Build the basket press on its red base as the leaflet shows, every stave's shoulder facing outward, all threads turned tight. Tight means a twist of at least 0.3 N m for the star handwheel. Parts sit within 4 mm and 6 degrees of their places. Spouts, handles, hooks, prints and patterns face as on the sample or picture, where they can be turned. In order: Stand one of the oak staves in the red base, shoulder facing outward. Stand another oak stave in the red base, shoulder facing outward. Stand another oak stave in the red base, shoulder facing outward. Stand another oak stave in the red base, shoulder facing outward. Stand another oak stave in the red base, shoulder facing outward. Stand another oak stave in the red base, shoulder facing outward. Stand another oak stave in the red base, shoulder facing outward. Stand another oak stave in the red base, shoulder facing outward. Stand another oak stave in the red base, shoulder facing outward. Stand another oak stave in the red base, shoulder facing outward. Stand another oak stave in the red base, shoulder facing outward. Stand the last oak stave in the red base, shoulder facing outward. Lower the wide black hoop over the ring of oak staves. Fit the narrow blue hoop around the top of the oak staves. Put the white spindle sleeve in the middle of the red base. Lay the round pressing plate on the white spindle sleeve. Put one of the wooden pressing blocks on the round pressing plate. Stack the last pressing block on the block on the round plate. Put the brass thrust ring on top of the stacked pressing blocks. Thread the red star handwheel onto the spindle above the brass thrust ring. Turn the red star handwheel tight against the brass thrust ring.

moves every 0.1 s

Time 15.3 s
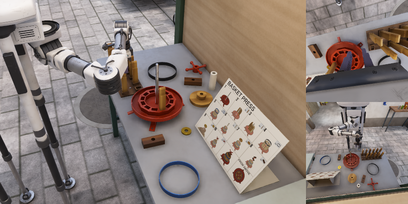C540 R463708564500600500467500594030e459658474

R489504550
R491506541
R493512528
R496518517
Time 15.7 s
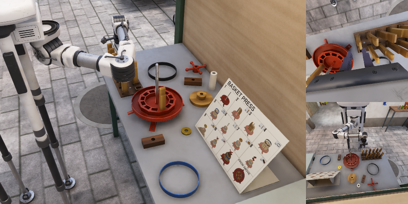C540 R458712582500600499467500594030e469659493

R498517508
R500512502e500504501
R500506500e499500499
hold
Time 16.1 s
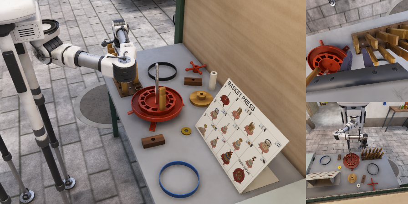C540 R458717584500600500467500594030e470662494

hold
hold
hold
R500503500
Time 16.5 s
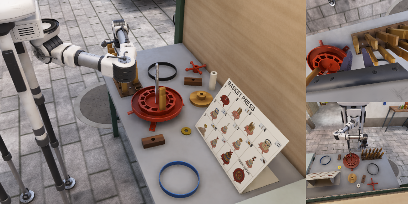C540 R458717584500600500467500594030e470662494

R500510500500501500500
R500518500
R499522500
R500519500
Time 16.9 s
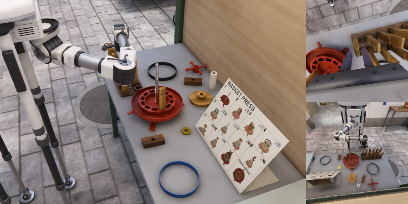C540 R458724584500600500467500595030e470665494

R500514500
R500507500
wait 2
R500500500500500500470
hold
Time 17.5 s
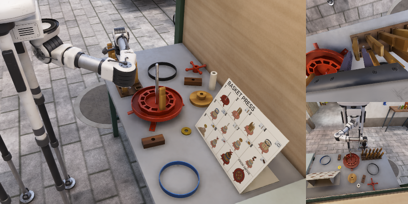C540 R458728584500600500467500595030e469667494

hold
hold
hold
hold
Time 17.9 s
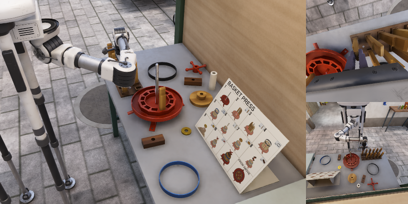C540 R458728584500600500467500595011e469667494

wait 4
R500502500
hold
hold
R500495500
R500487499
R501472499500502500500
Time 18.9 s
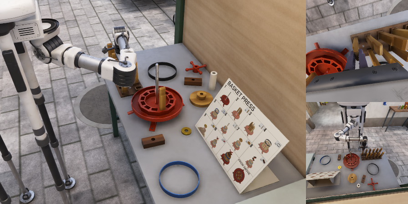C540 R458726584500600500467500595011e469666494

R503461499500506500500e501479499
R507463497500515500500e500479497
R512471495500524500500e499483495
R517482493500535500500e496490492
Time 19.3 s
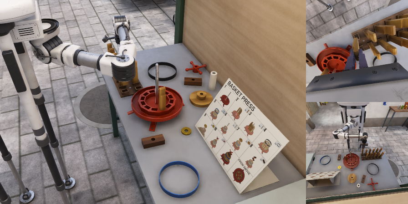C540 R461710583500600500488500599011e469658493

R521490492500543500500e496493492
R523495491500547500500e496494491
R523497491500549501500e496496491
R524495491500550500500e496495492
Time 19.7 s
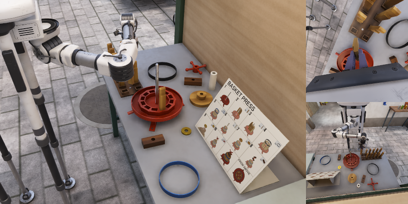C540 R470707579500600500554500584011e467656488

R523495491499549500500e497495494
R523495490500549500500e497495493
R523495490500549500500e496495492
R523495491500550500500e497494494
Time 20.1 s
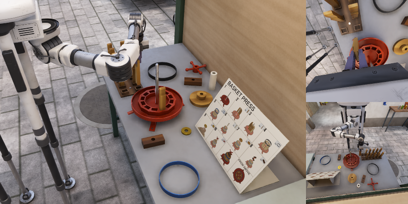C540 R480705575500600500597500525011e466654485

R523495491500550500500e498494496
R524495491500549500500e498493497
R524495491500549500500e498493497
R523495490500549500500e499494498
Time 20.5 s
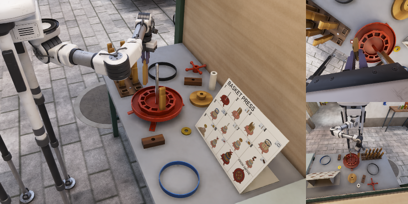C540 R489703571500600500592500462011e465651484

R523495490499549500500e499494499
R523495491500549500500e500494500
R522495492500548500500e500494500
R520496492500544500500e500494501
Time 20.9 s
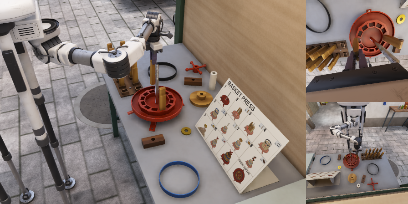C540 R499701567500600500542500409011e465648484

R518497493500538500500e500495501
R514501494500530500500e500498500
R510507495500523500500e500500500
R506515496500515500500e500508498
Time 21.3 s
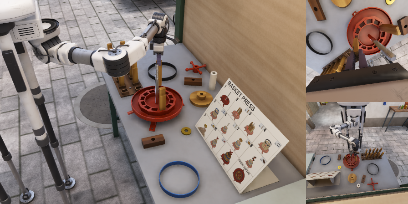C540 R507701564500600500487500401011e465647484

R503521497500507500500e500512498
R501519499e500509498
R500512500
R499505500
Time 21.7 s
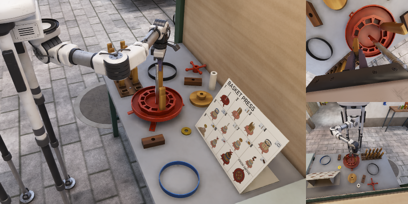C540 R508709563500600500481500402011e465651483

hold
hold
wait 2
R500501500500501500500
R499502500
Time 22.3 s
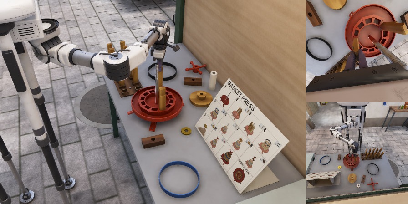C540 R508709563500600500481500402011e465651483

R499505501
R500507500
R500511500
R500514500
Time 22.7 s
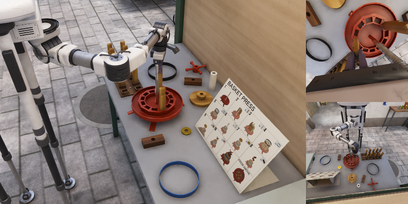C540 R507712563500600500480500402011e465653483

R500514500
R500511500
R500506500
hold
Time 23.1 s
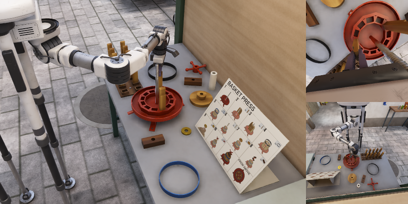C540 R507716563500600500480500402011e465656483

hold
R500503500500500500519
hold
hold
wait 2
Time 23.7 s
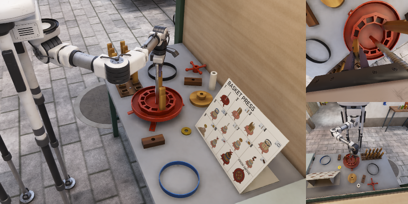C540 R507717563500600500480500402023e465656483

hold
hold
hold
R501496500
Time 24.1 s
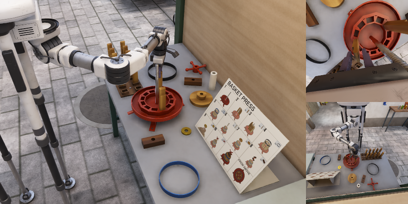C540 R507717563500600500480500402030e465656483

R501490500
R500482501e500488500
R498473501500499500500e500483501
R495473506500498500500
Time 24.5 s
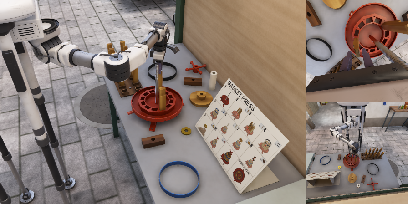C540 R507710564500600500481500402030e465652483

R490482512500495500500
R481493522500492500500
R473500532500488500500e509498518
R467505540500485500500e512499525
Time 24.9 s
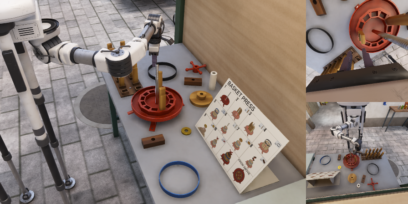C540 R499705573500600500493500400030e467649488

R464506545500484500500e513501530
R462506546500484500500e514503534
R463506545500484500500e513504537
R466506541500485500500e511503536
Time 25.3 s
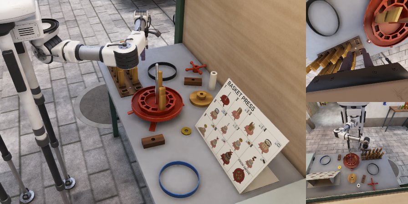C540 R484708592501600500517500401030e473650503

R471507535500487500500e508503531
R478511526500490501500
R485517517500494501500
R492518510501497500500
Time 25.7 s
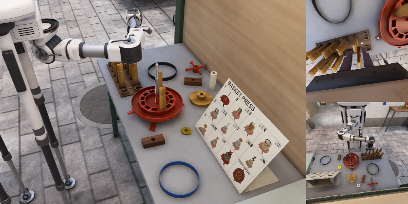C540 R473713604500600499532499405030e475653514

R497515504
R499509501
hold
hold
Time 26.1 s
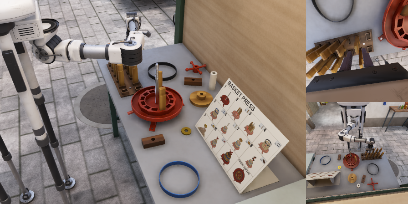C540 R473717606500600500533500405030e476656515

R501500499
hold
hold
hold
R499506501
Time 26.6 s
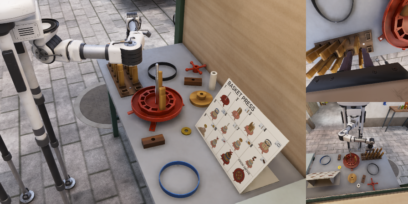C540 R473717605500600500533500405030e476656515

R498513501
R498519501500501500500e500507502
R499522501e500508502
R500519500
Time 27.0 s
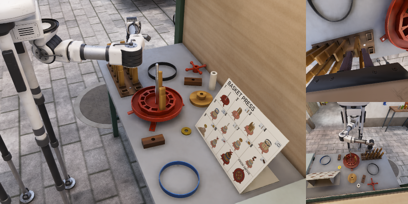C540 R472725606500600500532500405030e476659515

R500513500
R500507500
hold
hold
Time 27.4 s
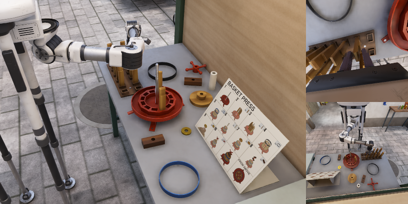C540 R472728606500600500532500405030e475661516

R500499500500500500470
hold
hold
hold
hold
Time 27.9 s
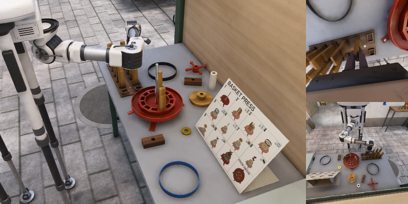C540 R472728606500600500532500405011e475661516

hold
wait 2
R500493500
R501484500
R502471499500498500500
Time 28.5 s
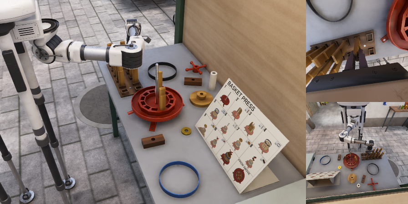C540 R473725606500600500532500405011e476659515

R505460498500496500500e500478498
R515458497500490500500e499475496
R525462495499482500500
R535470493500474500500
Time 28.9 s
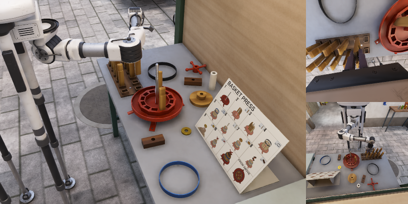C540 R478708604500600500546500411011e475650514

R542476492500469500500
R545479490500466500500
R544479489500465499500e499491498
R542479484500464499500e499490497
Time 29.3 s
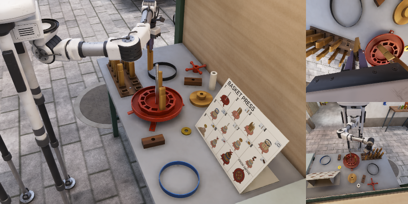C540 R497698600500600500583501444011e475648513

R538478479500463499500e498490494
R533478474500462500500
R528477469500462500500
R522477465500462499500
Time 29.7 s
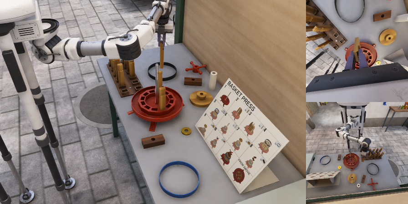C540 R512688589499600500600501496011e474645508

R517478460500463499500e493491476
R513480458500464500500e490488473
R509484458500466500500e488483472
R506494462500469500500e488490473
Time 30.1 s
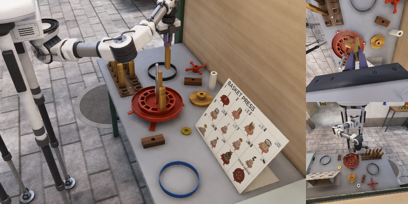C540 R518679571500600500588500548011e469640497

R503507468500474500500e490502475
R500525475500480500500e493515478
R498538482500485500500e495522481
R496545491500491500500e497524487
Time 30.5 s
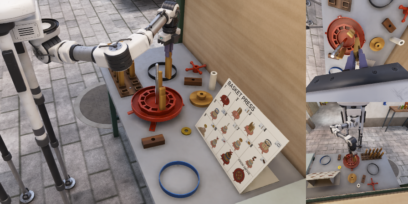C540 R518689560500600500568500573011e466645487

R495545497500496500500e498521492
R495538501e499519495
R496529501
R497519500
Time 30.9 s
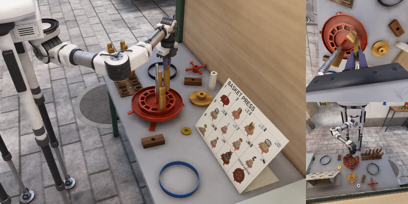C540 R516705559500600500566500575011e465653484

R499512500
R500505500
hold
hold
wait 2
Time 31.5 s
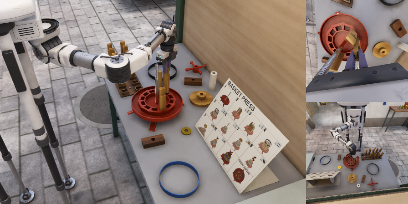C540 R516709559500600500566500575011e465655484

R500502500
R500504500
R500506500
R499507500
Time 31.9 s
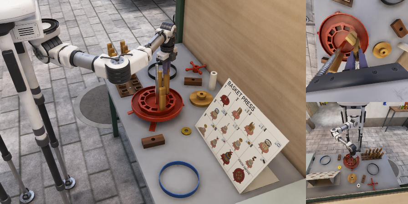C540 R516711559500600500566500575011e465656484

R499510500
R500513500
R500514501
R500512501
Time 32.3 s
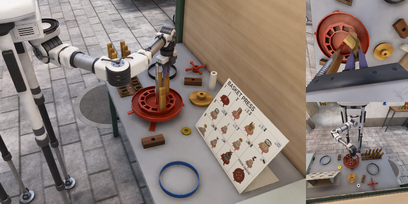C540 R516716559500600500566500575011e465659484

R500507500
hold
hold
R500501500500500500519
Re500497500
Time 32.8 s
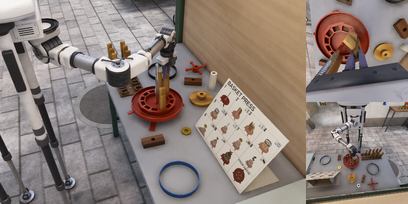C540 R516717559500600500566500575011e465660484

hold
hold
hold
hold
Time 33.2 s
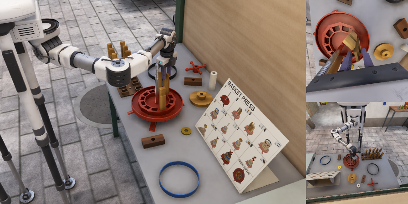C540 R516717559500600500566500575030e465659484

R500496500
R500490500
R499481500
R498472501500502500500
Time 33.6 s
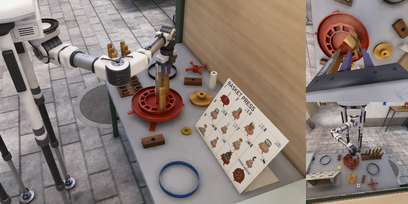C540 R516713559500600500566500575030e465657484

R494473503500506500500e501484502
R487482508500512500500
R479492513500520500500
R471499519500528501500
